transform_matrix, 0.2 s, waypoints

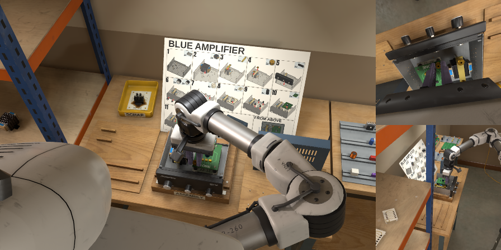R 646 -45 87, 0 0 -100, 6 100 0, 13. Base. Camera 75 -190 961, 61 17 -77, 21 -98 -4
matrix: -0.998 0.059 0.004 0.646 0.059 0.998 0.001 -0.045 -0.004 0.001 -1.000 0.087; gripper: 0.013
base: 0.000 0.000 0.000

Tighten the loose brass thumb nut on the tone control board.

matrix: -0.835 0.550 0.004 0.647 0.550 0.835 0.007 -0.045 0.000 0.008 -1.000 0.087; gripper: 0.007
